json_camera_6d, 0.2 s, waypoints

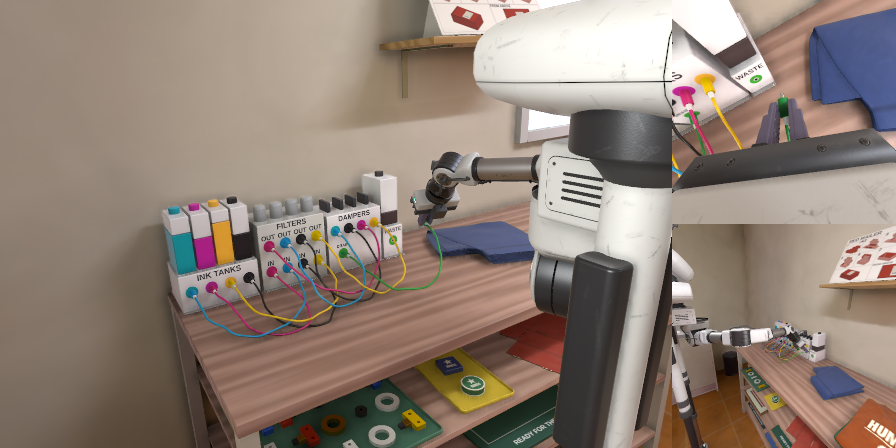R 242 -11 1290, -10 52 85, 97 -13 19, 13. Base. Camera 532, -6 -95 -31
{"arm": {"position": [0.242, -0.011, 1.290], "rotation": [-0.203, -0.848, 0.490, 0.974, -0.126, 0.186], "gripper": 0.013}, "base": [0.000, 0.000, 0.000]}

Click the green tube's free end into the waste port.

{"arm": {"position": [0.218, 0.018, 1.311], "rotation": [-0.326, -0.829, 0.455, 0.923, -0.174, 0.343], "gripper": 0.000}, "base": [0.000, 0.000, 0.000]}
